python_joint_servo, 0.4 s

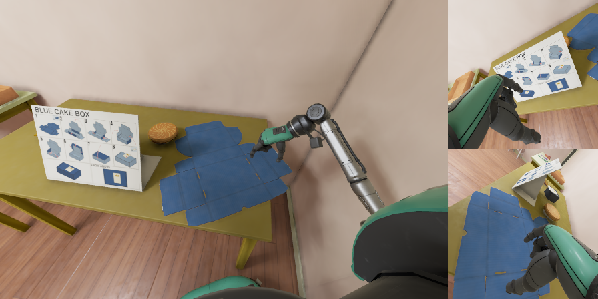R joints 13 37 7 100 74 -90 -56, 446 -303 146, 3 7 -100, 45 89 8, 58, tips 15 -4 124, 16 96 125, 6 44 74, -10 40 66, -21 39 60. L joints 24 72 8 120 74 -89 21, 436 354 370, 0 0 -100, -99 11 0, 58, tips 15 3 125, 15 -96 126, 6 -44 74, -10 -40 66, -21 -39 60. Torso joints 313. Base. Head -18 42. Camera 106 -25 592, 67 -23 -71, -31 -95 2
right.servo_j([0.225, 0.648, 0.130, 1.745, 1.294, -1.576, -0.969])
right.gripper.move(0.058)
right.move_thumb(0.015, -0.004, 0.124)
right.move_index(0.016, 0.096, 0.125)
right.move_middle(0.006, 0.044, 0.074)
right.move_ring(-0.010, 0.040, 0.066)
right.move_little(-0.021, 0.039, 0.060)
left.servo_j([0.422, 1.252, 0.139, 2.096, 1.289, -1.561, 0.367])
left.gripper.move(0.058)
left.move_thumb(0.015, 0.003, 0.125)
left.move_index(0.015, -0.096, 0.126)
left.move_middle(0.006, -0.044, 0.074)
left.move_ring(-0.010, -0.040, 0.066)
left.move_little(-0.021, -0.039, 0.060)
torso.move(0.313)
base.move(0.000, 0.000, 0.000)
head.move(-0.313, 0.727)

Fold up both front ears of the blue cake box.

right.servo_j([0.196, 0.666, 0.156, 1.675, 1.340, -1.588, -1.099])
right.gripper.move(0.029)
right.move_thumb(0.016, 0.017, 0.107)
right.move_index(0.016, 0.075, 0.108)
left.servo_j([0.270, 1.120, 0.062, 2.258, 1.217, -1.410, 0.269])
left.gripper.move(0.032)
left.move_thumb(0.016, -0.015, 0.108)
left.move_index(0.016, -0.076, 0.107)
left.move_middle(0.006, -0.043, 0.074)
left.move_ring(-0.010, -0.040, 0.067)
base.move(0.000, 0.000, 0.001)
